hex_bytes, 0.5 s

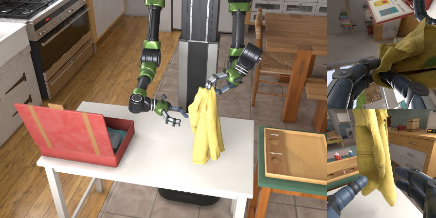R 71 969 1350, 78 18 -60, -61 0 -80, 44, tips 0 -31 146, 12 30 146, -12 30 147. L 189 772 1299, -90 24 -35, 29 95 -8, 0, tips 0 3 145, 12 -8 147, -12 -8 147. Base. Camera 1232, -1 56 83, 100 1 0

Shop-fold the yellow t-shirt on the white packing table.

8157EE9F67FF8127EDA66800800800800800800800800800800800800800800800FFF800800800800800800800800800800800800
